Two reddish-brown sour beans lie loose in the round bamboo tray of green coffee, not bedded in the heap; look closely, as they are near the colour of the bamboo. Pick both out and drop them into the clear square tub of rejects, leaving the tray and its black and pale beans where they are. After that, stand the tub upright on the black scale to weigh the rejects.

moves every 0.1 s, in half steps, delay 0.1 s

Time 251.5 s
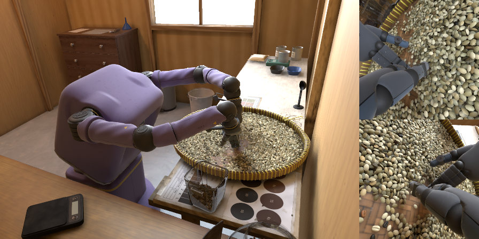C529 R539656465518592466526529592023t562575574i526614599m507614599e458623443 L547655502530593523516472594022t563425573i526387600m507387600e515617582

hold
hold
hold
Li500500499
hold
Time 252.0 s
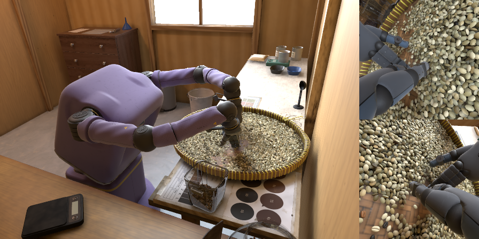C529 R539656465518593467525528593023t562575574i526614599m507614599e458624443 L547655502530593523516472594022t563425573i526387600m507387600e515617582

hold
hold
hold
R498498504
hold
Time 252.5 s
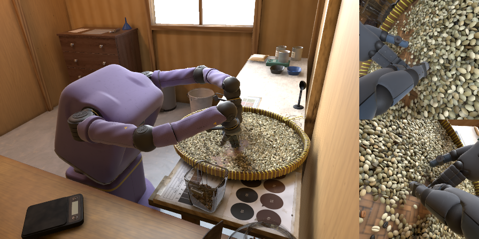C529 R539656465518593467526528592023t562575574i526614599m507614599e458624443 L547655502530593523516471594023t563425573i526387600m507387600e515617582

hold
R496496502 Li500500501
hold
hold
hold
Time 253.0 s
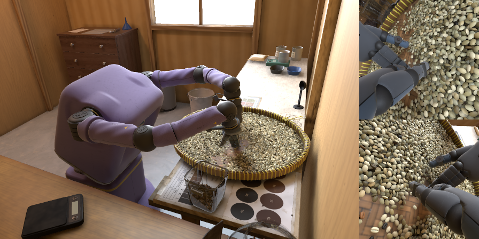C529 R539656465517593467526528592023t562575574i526614599m507614599e458624443 L547655502530593523516471594023t563425573i526387600m507387600e515617582

hold
R498498502
R498498504 Li500500499
hold
hold
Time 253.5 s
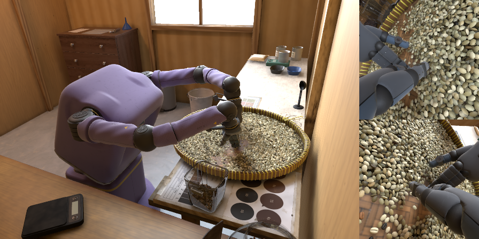C529 R539656465518593467526528592023t562575574i526613600m507613600e458623444 L547655502530593523516472594022t563425573i526387600m507387600e515617582

hold
hold
hold
hold
hold
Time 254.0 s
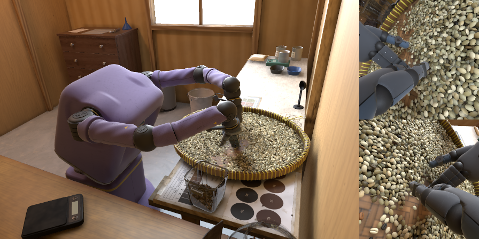C529 R539656465518593467526528592023t562575574i526613600m507613600e458624444 L547655502530593523516471594022t563425573i526387600m507387600e515617582

hold
hold
hold
hold
Ri500501500
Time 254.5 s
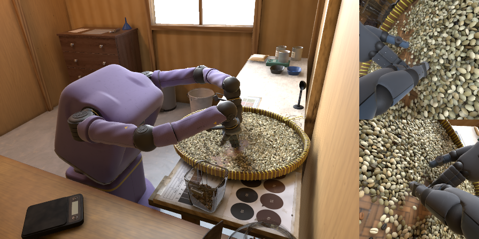C529 R539656465518593467526528592022t562575574i526613600m507613600e458624444 L547655502530593523516471594022t563425573i526387600m507387600e515617582

hold
hold
hold
Li500499499
hold
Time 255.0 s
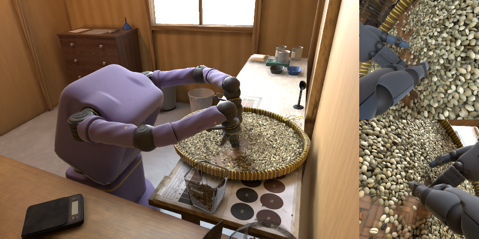C529 R539656465518593467526528592022t562575574i526613600m507613600e458624444 L547655502530593523516471594022t563425573i526387600m507387600e515617582

hold
hold
Ri500501499
hold
hold
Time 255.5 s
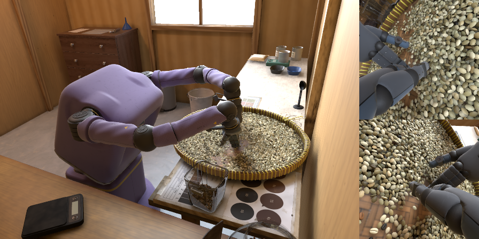C529 R539656465518593467526528593022t562575574i526613600m507613600e458624444 L547655502530593523516471594022t563425573i526387600m507387600e515617582

hold
hold
Li500498499
hold
hold
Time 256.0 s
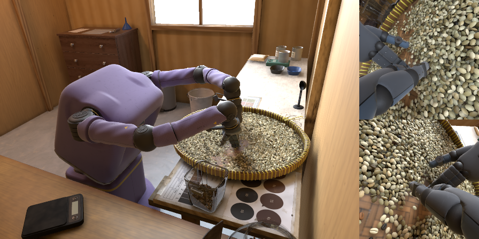C529 R539656465518593467526528592022t562575574i526613600m507613600e458624444 L547655502530593523516471594023t563425573i526387600m507387600e515617582

hold
hold
hold
Ri500502498
hold
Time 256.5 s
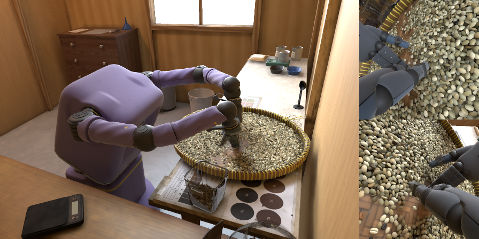C529 R539656465518593467526528592022t562575574i526613600m507613600e458624444 L547655502530593523516471594023t563425573i526387600m507387600e515617582

hold
hold
hold
hold
hold
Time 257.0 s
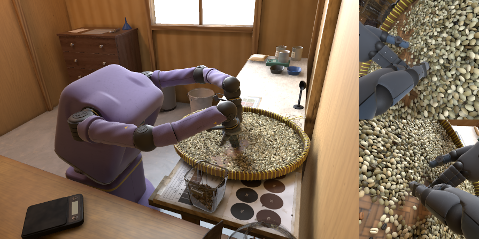C529 R539656465517593467526528592023t562575574i526613600m507613600e458624444 L547655502530593523516471594023t563425573i526387600m507387600e515617582

hold
hold
hold
hold
hold
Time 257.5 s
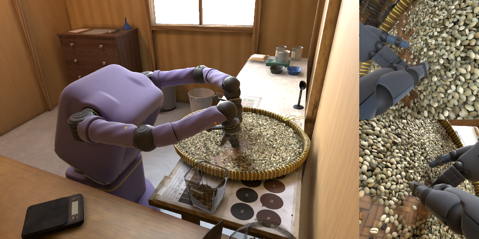C529 R539656465518593467526528592022t562575574i526613600m507613600e458624444 L547655502530593523516471594023t563425573i526387600m507387600e515617582

hold
hold
hold
hold
hold
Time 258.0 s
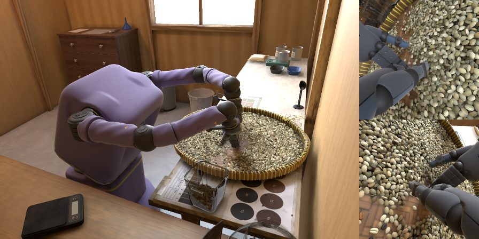C529 R539656465518593467525528592022t562575574i526613600m507613600e458624444 L547655502530593523516471594023t563425573i526387600m507387600e515617582

hold
hold
Li500498498
Ri500503498
hold
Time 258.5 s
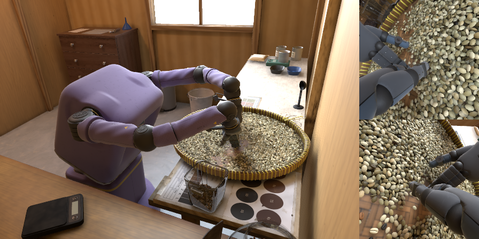C529 R539656465518593467525528592022t562575574i526613600m507613600e458624444 L547655502530593523516471594023t563425573i526387600m507387600e515617582

R496500502504500498500 L498498500498500500500
R496502502508500499500 L498498500496500502500
R496502500510500497500 L498498502496500502500
R496502500510500497500 L498498502496500500500
R496502500512500497500 L496496502496500500500
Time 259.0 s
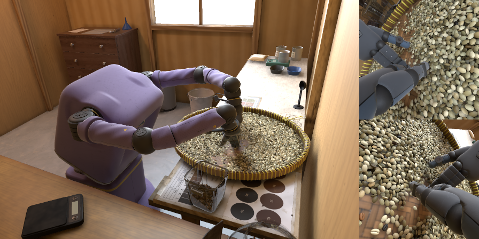C529 R539657465519594472526522594023t562575574i526613600m507613600e458625442 L547655502530593521516474595022t563425573i526387600m507387600e515618583

R496504498514500497500 L496496502496500502500i500497498
R496504498512500497500 L498496500496500502500
hold
hold
hold
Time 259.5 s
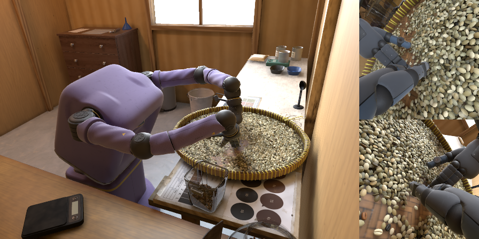C529 R539659465521596481526513596022t562575574i526613600m507613600e456628439 L547655502529594518517476596022t563425573i526388600m507388600e515619585

Li500496497
hold
R498498502502500498500
R498500502506500499500 L498496502496500500500
R496502500510500497500
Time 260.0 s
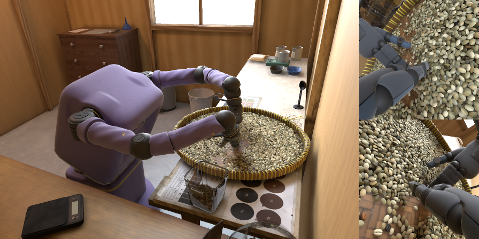C529 R539659465521596483526512596022t562575574i526613600m507613600e456629439 L547655502529594518517476596022t563425573i526388600m507388600e515619585

R496504500512500497500 L496498502494500501500i500495497
R496504498512500497500i500503497 L496498502492500501500
R498502500510500497500 L498498502492500501500
R498500502508500497500 L498498502494500501500
Ri500504497 Li500496497
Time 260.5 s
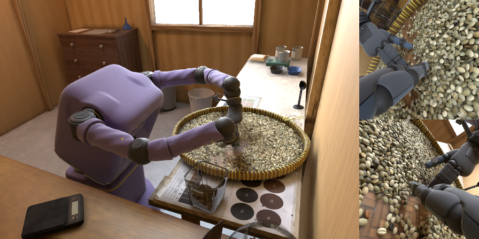C529 R539660464524597493526501596022t562575574i526613600m507613600e454632437 L547655503528595512517482597023t563425573i526387600m507387600e516620588

R496498502502500500500 L498498500
hold
hold
Ri500502499 Li500497498
Ri500499500 Li500501500
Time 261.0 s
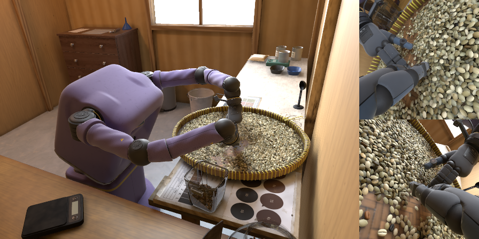C529 R539660464524597495526499596024t562575574i526615599m507615599e454633436 L547656502528595512517483597024t563425573i526385599m507385599e516621588

Ri500499501 Li500501501
R498498502 L498498502498500502500i500501501
R498500500504500498500 L498500504492498501500
R496500500508500499500 L500502504488498503500
R496500500510500499500 L499504506488500503500
R496498502508500497500 L498504504488502503500e502512516
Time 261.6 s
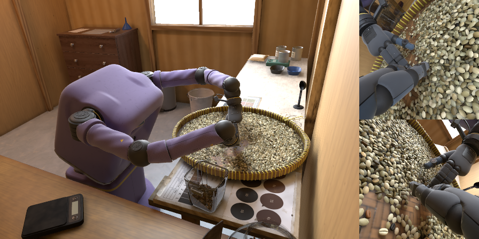C529 R539661464524597498526496596023t562575574i526614600m507614600e454634436 L547656503526596507516489598023t563425573i526386600m507386600e517622591

R496498500506500499500 L498502504488500503500
Re503496506 L498498502492500501500
hold
R498496502500500498500
hold
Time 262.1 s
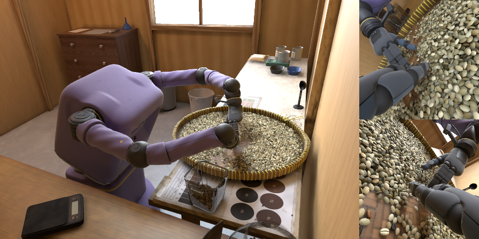C529 R539661464525597502526491596023t562575574i526614600m507614600e453634435 L547657503525597499517497598023t563425573i526386600m507386600e517624595

hold
R496498502502500500500 L498500502494500501500
R496498502506500499500 L498502502488500503500
R496498500506500499500 L498502504488500503500
R496496500506500499500 L498500502488500503500
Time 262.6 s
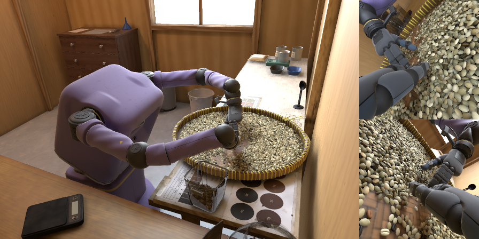C529 R539661464526597505526488596023t562575574i526614600m507614600e453635435 L547658503523597494517502598023t563425573i526386600m507386600e517626596

R496494500506500499500 L498500502488500503500
R498496500504500498500 L498500502490500501500
L498498502
hold
hold
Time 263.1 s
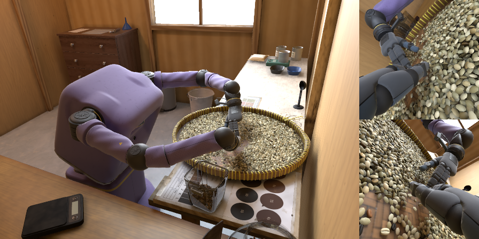C529 R539661464527596509526484595023t562575574i526614600m507614600e453636434 L547658503522596485517511598023t563425573i526386600m507386600e518629600

R496496502504500498500 L498500502494500501500
R496496502508500499500 L498500502488500503500
R496498502510500499500 L498500502488500503500
R498496502508500497500 L498500500488498503500
R498496500506500499500 L498500500488500503500
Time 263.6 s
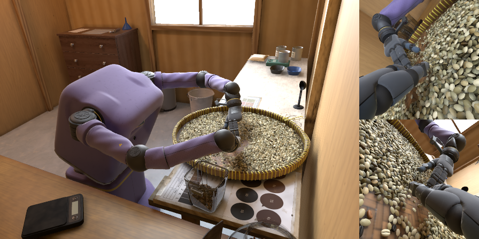C529 R539661465527595514526479594023t562575574i526614600m507614600e452638434 L547659503520596479517518597023t563425573i526386600m507386600e517632602

R496496502504500498500 L498498502490500501500
L498498502
hold
hold
hold
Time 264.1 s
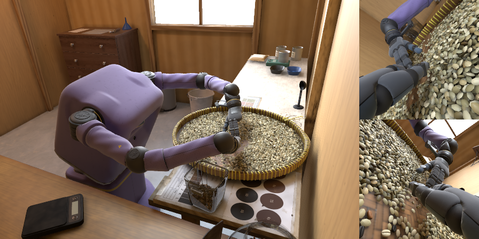C529 R539661464529594517525476594023t562575574i526614600m507614600e452639434 L547659502519594472516525596023t563425573i526386600m507386600e517634604

R498496502498500502500 L498496502504500500500
R496496500494500501500 L498496502508500499500
R494494497488500503500 L498494502512500497500
R494494495484500502500 L496492502516500496500
R496494496482500504500 L496492500520500496500
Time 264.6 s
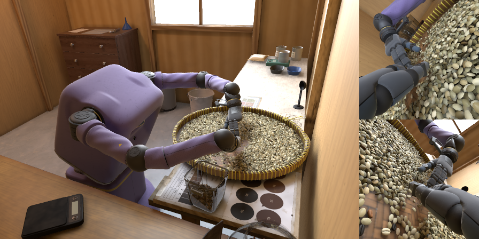C529 R539660464527596511526482595023t562575574i526614600m507614600e452637434 L547659503520596479516517597023t563425573i526386600m507386600e517632603

R494494495480500504500 L498492500523500494500
R494494497482500504500 L498492502523500494500
R494494497484500504500 L496492502520500496500
R496496498486500503500 L496492500514500497500
R498496500490500501500 L498494500510500497500
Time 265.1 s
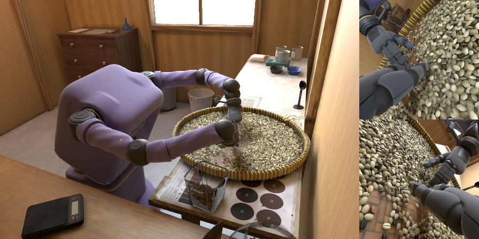C529 R538660462523597494526500597023t562575574i526614600m507614600e454632435 L547658503524597499517497599023t563425573i526386600m507386600e517626596

hold
R496496502
hold
hold
R498490504488500503500 L496492498510500497500
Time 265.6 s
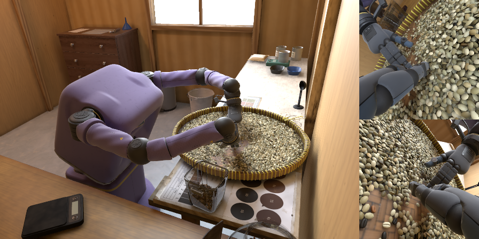C529 R538660462523597491526503597023t562575574i526614600m507614600e454631436 L547657503525597502517494598023t563425573i526386600m507386600e517624594

R499482508473500506500 L497486494522500496500e492472453
R499480510471500505500 L495482491525500494500
R499486510473500506500 L497486492523500494500
R499492508480500504500e514478527 L497492494516500496500
R497494508488500503500 L496496496510500497500
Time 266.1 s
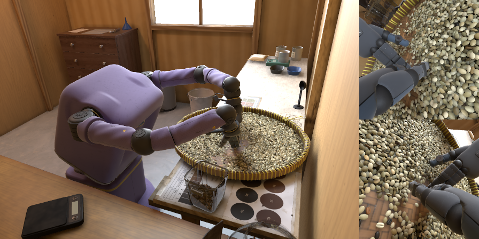C529 R539656463518594470525525593023t562575574i526614600m507614600e457625441 L547655502529594520516475595023t563425573i526386600m507386600e515618585

hold
R498500504 L498498500
L498498500
R498498504 L496498498
hold
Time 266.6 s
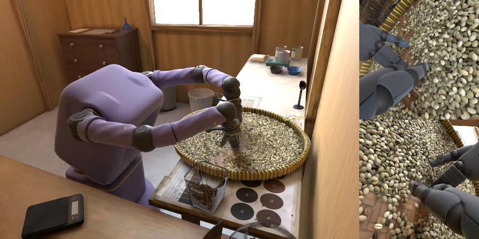C529 R539656464518593467525529592023t562575574i526614600m507614600e458623443 L546655501530593523516472595023t563425573i526386600m507386600e514617582

R498498504
hold
L498496500498500500500
Ri500500499 Li500500499
L498496502498500500500
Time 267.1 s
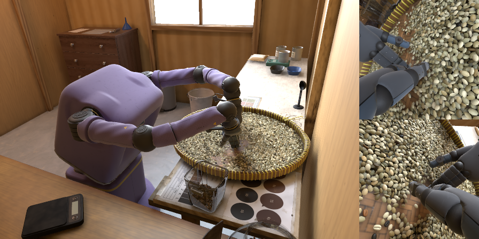C529 R539656464518593467525528593022t562575574i526613600m507613600e458623443 L546655501530593522516472595022t563425573i526387600m507387600e514617581

hold
hold
hold
Li500499499
Ri500501499
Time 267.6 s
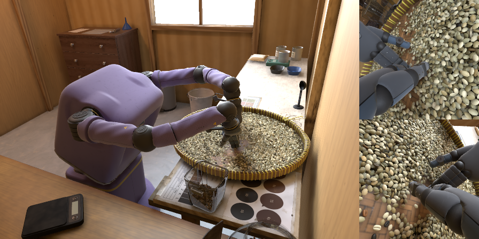C529 R539656464518593467525528593022t562575574i526613600m507613600e458623443 L546655501530593521516473595022t563425573i526387600m507387600e515617582

R496496502
hold
hold
hold
hold
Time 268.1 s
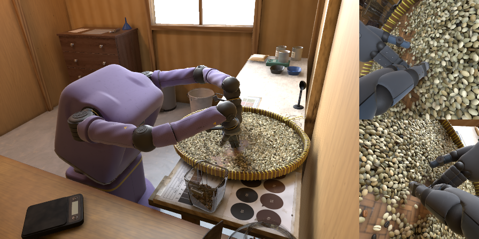C529 R539656464518593467525528593022t562575574i526613600m507613600e458623443 L546655501530593521516473595022t563425573i526387600m507387600e515617582

hold
R498498502
hold
Li500499500
hold
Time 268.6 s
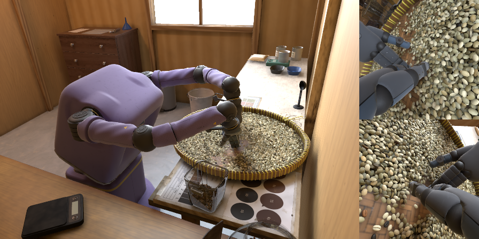C529 R539656464518593467525528593022t562575574i526613600m507613600e458623443 L546655501530593521516473595022t563425573i526387600m507387600e515617582

hold
Ri500501499
hold
Li500499499
hold
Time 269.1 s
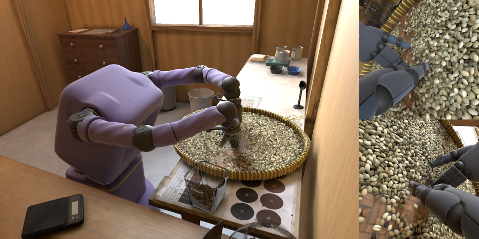C529 R539656464518593467525528593022t562575574i526613600m507613600e458623443 L546655501530593521516473595022t563425573i526387600m507387600e515617582

Ri500502499
L498496500
hold
hold
hold
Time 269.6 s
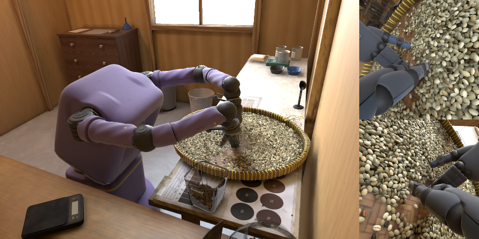C529 R539656464518593467525528593023t562575574i526613600m507613600e458623443 L546655501530593521516473595022t563425573i526387600m507387600e514617582

Li500499499
hold
hold
hold
Ri500501499 Li500501500
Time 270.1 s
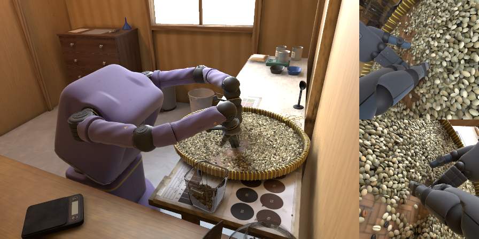C529 R539656464518593467525528593023t562575574i526614600m507614600e458623443 L546655501530593521516473595023t563425573i526386599m507386600e514617582

hold
hold
Ri500499500
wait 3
L498498504
L497498506
